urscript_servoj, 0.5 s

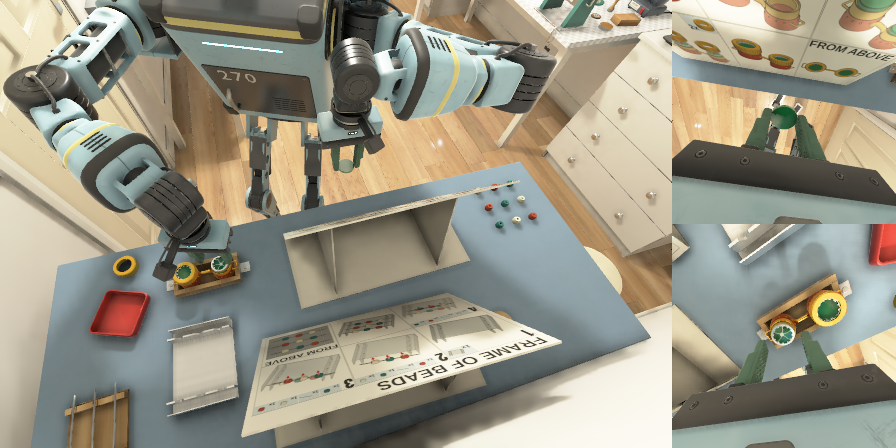R joints 116 7 -93 72 -88 87 -122, 551 2 86, -1 1 -100, 11 -99 -1, 47. L joints 128 62 -84 136 -73 98 -84, 339 248 186, -1 1 -100, 35 -94 -1, 34. Torso joints 419. Base. Camera 778 266 691, -49 -3 -87, -13 99 4
servoj([2.0308, 0.1265, -1.6269, 1.2579, -1.5295, 1.5225, -2.1210]) # right
rq_move(145) # right
servoj([2.2371, 1.0881, -1.4671, 2.3766, -1.2720, 1.7103, -1.4715]) # left
rq_move(176) # left
set_torso([0.419])
set_base([0.000, 0.000, 0.0000])

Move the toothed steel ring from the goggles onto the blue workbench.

servoj([2.0198, 0.1236, -1.6321, 1.2578, -1.5396, 1.5087, -2.1182]) # right
servoj([2.2369, 1.0891, -1.4669, 2.3768, -1.2719, 1.7098, -1.4721]) # left
rq_move(181) # left
